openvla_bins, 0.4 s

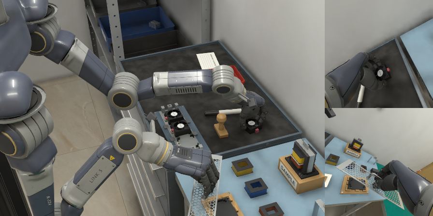R 108 181 1038, 39 76 52, 91 -25 -32, 0, tips 15 48 121, 21 53 126, 5 48 123, -12 48 121, -28 50 110. L 295 47 1412, 7 79 61, -85 36 -38, 48, tips 15 -14 124, 24 -78 125, 6 -78 126, -10 -41 66, -22 -39 60. Base. Camera 928, -6 -80 -60

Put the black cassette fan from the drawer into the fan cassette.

128 128 128 128 128 128 0 128 128 128 128 128 128 128 128 128 128 128 128 128 128 128 128 123 124 128 128 128 78 130 105 123 127 140 126 128 139 124 128 128 125 129 128 125 128 128 128
